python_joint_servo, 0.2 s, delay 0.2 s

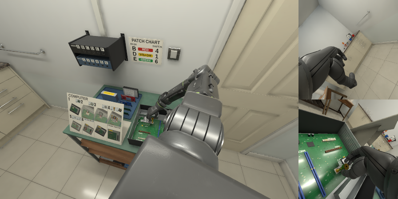R joints -2 83 -53 79 -13 31 62, 306 -492 84, 1 0 -100, 72 70 1, 21, tips 12 22 104, 20 56 105, 5 56 105, -8 34 54, -18 33 49. L joints 13 53 -8 126 29 -65 26, 530 299 378, 41 8 -91, -90 15 -40, 28, tips 13 -11 91, 13 -67 92, 5 -36 62, -8 -34 55, -18 -33 50. Torso joints 921. Base. Head -60 46. Camera 92 -71 772, 35 -60 -72, -87 -50 0
right.servo_j([-0.042, 1.452, -0.926, 1.380, -0.231, 0.539, 1.085])
right.gripper.move(0.021)
right.move_thumb(0.012, 0.022, 0.104)
right.move_index(0.020, 0.056, 0.105)
right.move_middle(0.005, 0.056, 0.105)
right.move_ring(-0.008, 0.034, 0.054)
right.move_little(-0.018, 0.033, 0.049)
left.servo_j([0.230, 0.930, -0.142, 2.205, 0.512, -1.126, 0.461])
left.gripper.move(0.028)
left.move_thumb(0.013, -0.011, 0.091)
left.move_index(0.013, -0.067, 0.092)
left.move_middle(0.005, -0.036, 0.062)
left.move_ring(-0.008, -0.034, 0.055)
left.move_little(-0.018, -0.033, 0.050)
torso.move(0.921)
base.move(0.000, 0.000, 0.000)
head.move(-1.051, 0.799)

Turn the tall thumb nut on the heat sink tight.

right.servo_j([0.093, 1.378, -0.945, 1.242, -0.544, 0.819, 1.063])
right.gripper.move(0.020)
right.move_thumb(0.012, 0.023, 0.104)
right.move_middle(0.005, 0.055, 0.105)
right.move_ring(-0.008, 0.034, 0.055)
left.servo_j([0.228, 0.932, -0.139, 2.207, 0.512, -1.126, 0.462])
left.gripper.move(0.029)
head.move(-1.049, 0.799)
